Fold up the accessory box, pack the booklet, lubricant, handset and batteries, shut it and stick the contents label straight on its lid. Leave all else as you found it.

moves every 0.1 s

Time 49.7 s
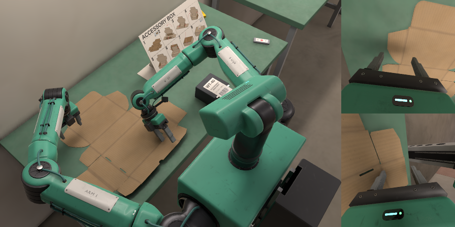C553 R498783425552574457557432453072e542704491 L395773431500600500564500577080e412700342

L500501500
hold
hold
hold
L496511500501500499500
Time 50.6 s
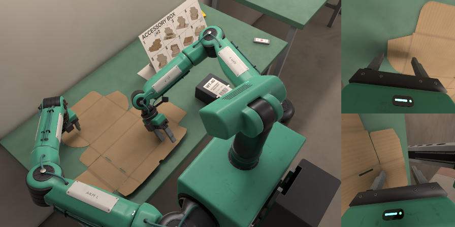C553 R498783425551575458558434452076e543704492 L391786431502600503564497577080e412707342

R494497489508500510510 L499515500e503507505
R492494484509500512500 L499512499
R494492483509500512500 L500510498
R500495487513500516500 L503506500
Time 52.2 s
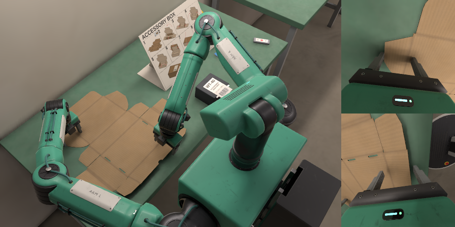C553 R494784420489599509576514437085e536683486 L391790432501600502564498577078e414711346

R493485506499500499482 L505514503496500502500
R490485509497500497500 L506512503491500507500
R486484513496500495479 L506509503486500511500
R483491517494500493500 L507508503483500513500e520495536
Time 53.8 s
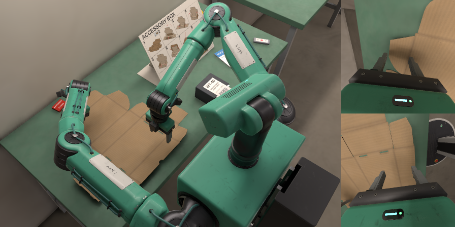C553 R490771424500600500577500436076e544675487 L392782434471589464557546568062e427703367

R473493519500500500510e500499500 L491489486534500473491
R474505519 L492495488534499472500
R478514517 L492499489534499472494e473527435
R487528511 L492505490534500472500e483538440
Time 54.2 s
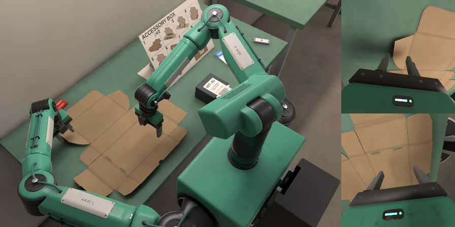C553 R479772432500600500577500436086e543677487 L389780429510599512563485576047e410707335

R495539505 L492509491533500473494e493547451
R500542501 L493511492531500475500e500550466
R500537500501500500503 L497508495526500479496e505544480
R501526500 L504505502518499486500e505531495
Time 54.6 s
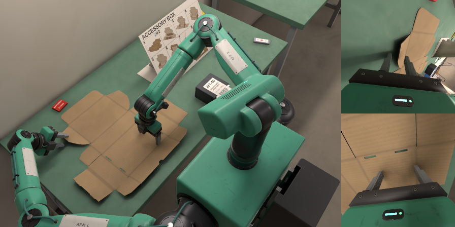C553 R477788434500600500577500436089e537687487 L386784426543575550548434558037e408725319

R502516501 L509502510510499492487
R502511501 L512499514505500497500
L512500513501500499488
L509498511499500501500
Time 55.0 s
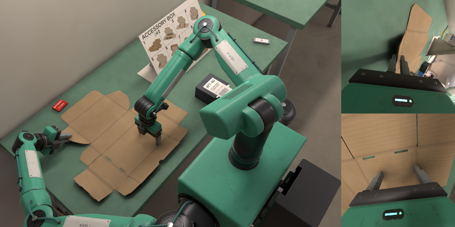C553 R477790434500600500577500436089e536688487 L390784431547567557543426551012e410730320

L507497508497500502496
L504498505496500503500
L502500502497500503494
L500500500497500502500
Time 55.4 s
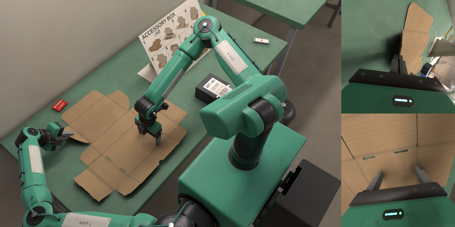C553 R477790434500600500577500436089e536688487 L392783433545571554546430554002e410728322

L499502499497500502500
hold
L499503498
hold
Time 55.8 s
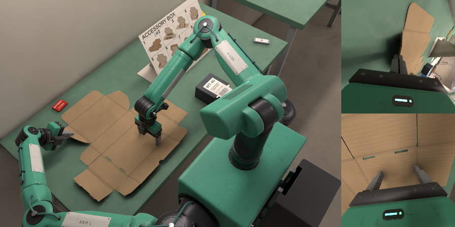C553 R477790434500600500577500436089e536688487 L392783433544572554546430555002e409727322

hold
L500492497503500508500
L502482495508500513500
L504476493512501513500e494491467
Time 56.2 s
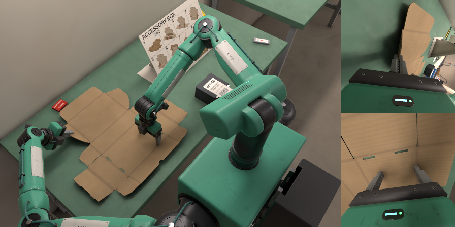C553 R477790434500600500577500436089e536688487 L393780433538572558552432551002e408726316

L504477491514501511500
L504478491515502509500
L504478490516503508500
L505480490516505506500
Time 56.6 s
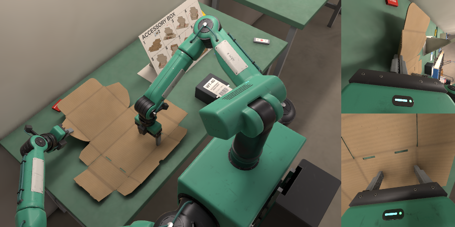C553 R477790434500600500577500437089e536688487 L396770429529560575564429531002e408727302

L504482490516506505500
L505483490517506505500
L505484489517507504500
L505485490516508504500
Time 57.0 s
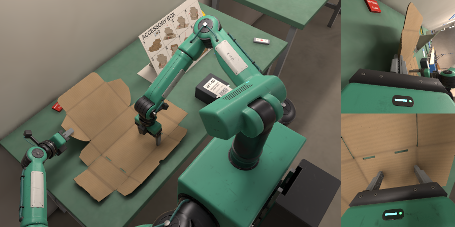C553 R477790433500600500577500437089e536688487 L399764426533541585570429507002e411735292

L504487490516509503500e508519491
L505487490516509503500
L505488490516509503500
L505488490516510504500
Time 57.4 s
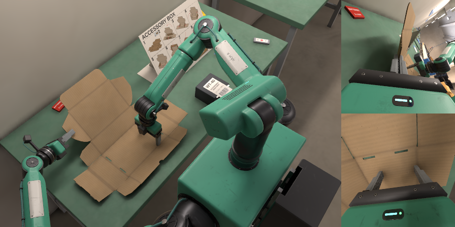C553 R477790433500600500578500437089e536688487 L402761423541525587572433485002e414744289

L506488489516510504500
L506488489515510505500
L507488489515511505500
L508488489514511505500e510519510
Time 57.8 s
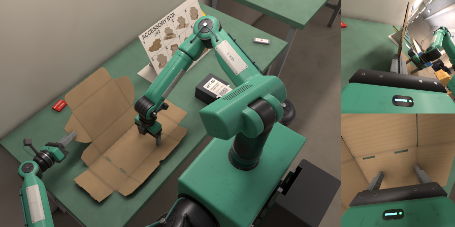C553 R477790433500600500578500437089e536688487 L406757418555508583573446457002e418751290

L508489489514510506500
L510489488514510507500
L511489488514511507500
L512489486514510508500
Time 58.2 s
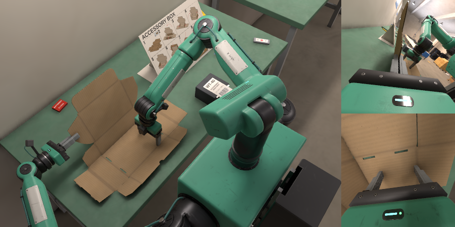C553 R477790433500600500578500438089e536688487 L411753414566500575570465438002e421757293

L514490485514508510500
L516490483513507511500
L517491482513506511500e503503490
L517493482513504511500e503502487
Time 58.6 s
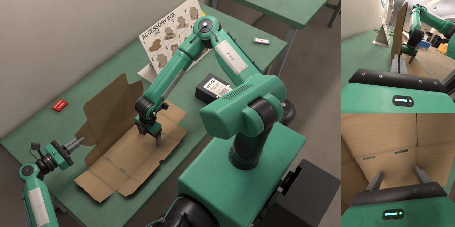C553 R477790433500600500578500438089e536688487 L418751408572501569569490428002e423759290

L516494482512503510500
L510495487507503506500
L503496493503502501513
hold
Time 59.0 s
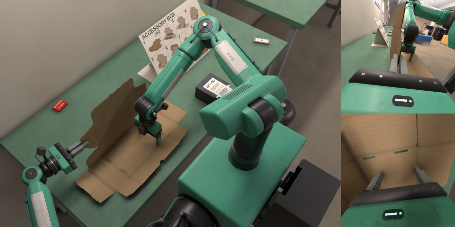C553 R477790433500600500579500438089e536688487 L422750405573501568568502427015e424759286

hold
hold
L502500501
R501511502 L509500505500495500500
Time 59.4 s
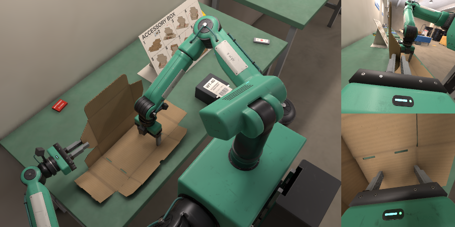C553 R477790433500600500579499438089e536688487 L422750404573500568568502427015e424759286

L516500509500490500500
L519500513500490500500
L518499518500494500500
L516500520500498500500
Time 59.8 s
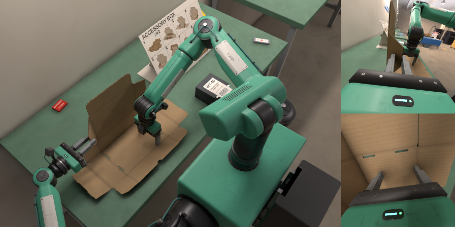C553 R476790434500600500577500436087e536688487 L427750409564500577577502436019e427762281

L515500518
L512499512500501501494
L510499507500501501490
hold
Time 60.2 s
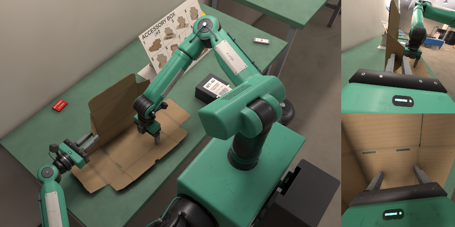C553 R476790435500600500576500436087e537688487 L429750412562500578578502438020e427763284

hold
hold
L502499501500500500500
hold
hold
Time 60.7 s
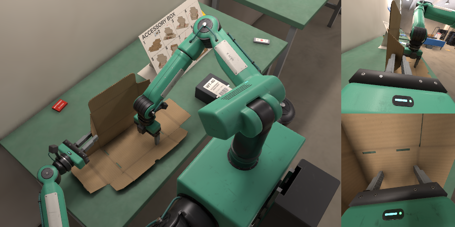C553 R476790435501600500576500435087e537688487 L428750412561500579579502439018e427763283

hold
hold
L502499500500500500500
hold
hold
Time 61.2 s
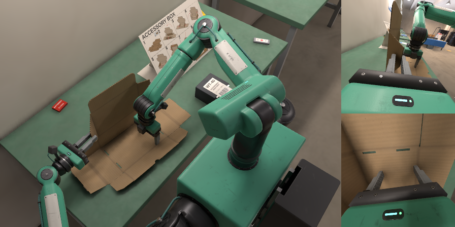C553 R476790435501600500577500436087e536688487 L427750412560500580580501440016e428763282

hold
L504499503500501501510
L504499503500501501503
L505499502500502500516
L507499502500503500500
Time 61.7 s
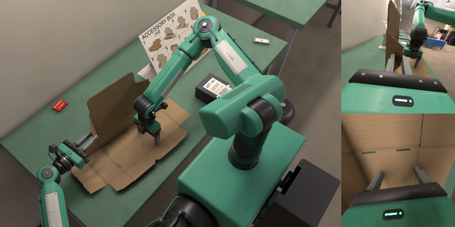C553 R476790434500600500577500436087e536688487 L428750412560500580580501440020e427763283

L510500504500504501500
hold
L504500502500501500506
L498499504496492497500
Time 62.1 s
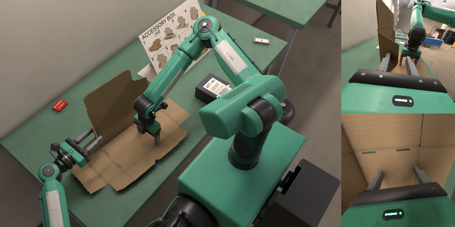C553 R476790434500600500577500436087e536688487 L430750413563500577577502437044e427764284

L493497508490482494503
L490497509487476493500e490477477
L488496510486475492505e483465479
L484497511485479489500e478459490
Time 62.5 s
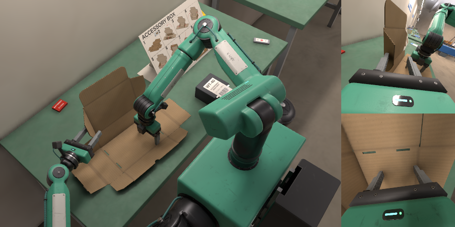C553 R476790434500600500577500436087e536688487 L426749417537510592592484465052e423755276

L480498513485486487507e477459503
L474501516483496483500
L469503516482505479500
L465502505484507478500
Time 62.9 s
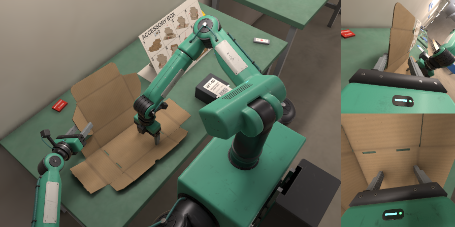C553 R476790434500600500577500436087e536688487 L416749423531523592589459480060e415742283

L464500491486506481504
L477502486482500490500
L493506488476494499505
L506509491472491505500
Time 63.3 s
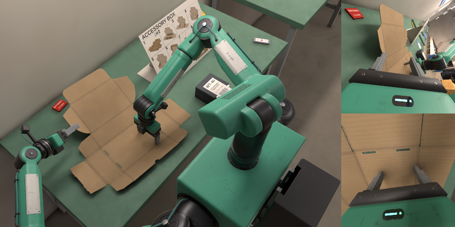C553 R476790434501600500577500436087e536688487 L404751419539543581578437496069e411734286

L511510491471490506504
L512509490471490507500e489459512
L511509489471490507504
L511508489471490507500
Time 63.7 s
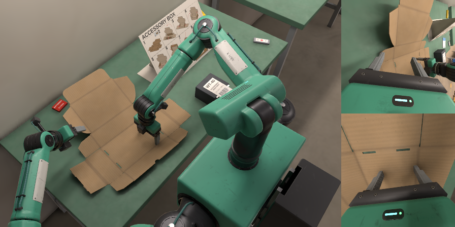C553 R476790434500600500577500436087e536688487 L408756415522577560581451533077e407716290

L512508488471489506505
L512507487470489506500
L513507487470490506503
L515510489472491506500
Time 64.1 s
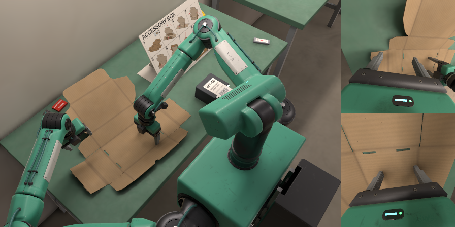C553 R476790434500600500577500436087e536688487 L412759410508595529578476558085e405706304

L516514492475492506500
L520524498484494503500e502498534
L524534505494498501500
L525541507
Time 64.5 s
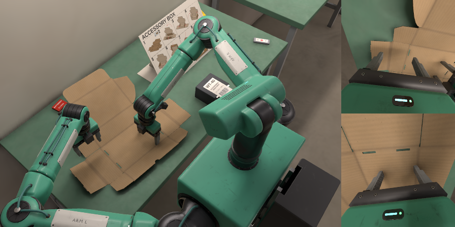C553 R476790434500600500577500436087e537688487 L419767408500600500572500570085e406706317

L523544507
L515542505
L507537502
L502526501
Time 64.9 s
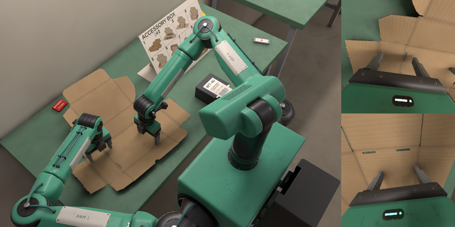C553 R476790434500600500577500436087e537688487 L427788410500600500572500569085e407715322

L501515500e502507504
L501507499e501501502
hold
hold
